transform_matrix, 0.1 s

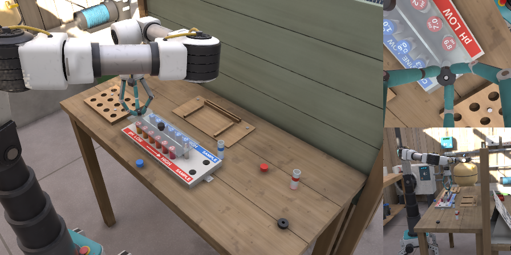R 413 -186 85, 0 0 -100, -8 100 0, 19, tips 0 -17 198, 15 3 198, -13 11 199. Base. Camera -362 -825 814, 68 37 -64, 45 -89 -4
matrix: -0.997 -0.076 0.004 0.413 -0.076 0.997 0.002 -0.186 -0.004 0.002 -1.000 0.085; gripper: 0.019; thumb: 0.000 -0.017 0.198; index: 0.015 0.003 0.198; middle: -0.013 0.011 0.199
base: 0.000 0.000 0.000

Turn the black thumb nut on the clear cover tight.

matrix: -0.997 -0.078 0.009 0.418 -0.078 0.997 0.002 -0.186 -0.009 0.001 -1.000 0.086; gripper: 0.000; thumb: 0.000 -0.010 0.196; index: 0.004 0.000 0.195; middle: -0.005 0.000 0.195
